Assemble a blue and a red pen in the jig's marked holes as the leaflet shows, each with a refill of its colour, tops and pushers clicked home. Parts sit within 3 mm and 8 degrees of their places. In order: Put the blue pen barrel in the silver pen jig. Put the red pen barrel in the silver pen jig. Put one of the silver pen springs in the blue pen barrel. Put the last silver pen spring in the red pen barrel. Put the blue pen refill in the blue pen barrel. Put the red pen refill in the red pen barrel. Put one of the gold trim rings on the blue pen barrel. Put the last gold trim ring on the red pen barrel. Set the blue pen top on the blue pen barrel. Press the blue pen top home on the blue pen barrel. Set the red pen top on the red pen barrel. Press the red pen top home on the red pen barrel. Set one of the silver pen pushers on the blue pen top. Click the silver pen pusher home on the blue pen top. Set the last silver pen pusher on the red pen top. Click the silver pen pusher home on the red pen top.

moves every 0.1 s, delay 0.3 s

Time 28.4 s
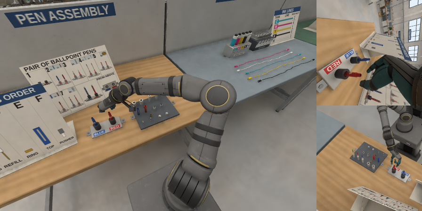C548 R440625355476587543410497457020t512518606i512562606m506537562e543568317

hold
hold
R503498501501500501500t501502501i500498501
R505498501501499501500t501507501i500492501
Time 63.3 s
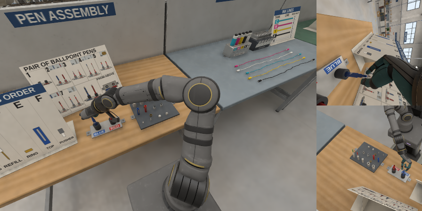C548 R423626345470582549410493457008t513524605i513554605m506537562e530562314

R504490503
R512485509
R525483519499500500500
R538484528
R549486536498500500500
R554489540
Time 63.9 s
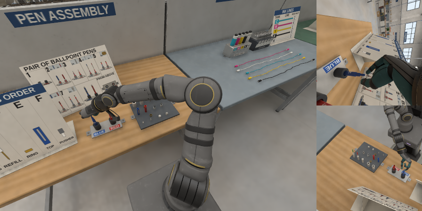C548 R425622347470582549410493457009t513524605i513554605m506537562e534563315

R557492542498500500500
R558495543
R558497543498500500500
R558499543498500500500
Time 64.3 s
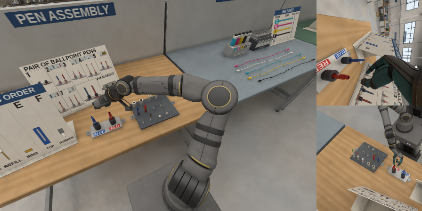C548 R440618358470583547410492457009t513524605i513554605m506537562e549570317

R557499542
R557500542498500500500
R557501542
R558503543498500500500
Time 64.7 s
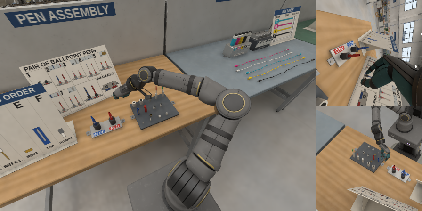C548 R457617370470584546410491457009t513524605i513554605m506537562e557578317

R557504542
R556506541498501500500
R553508539
R544510533
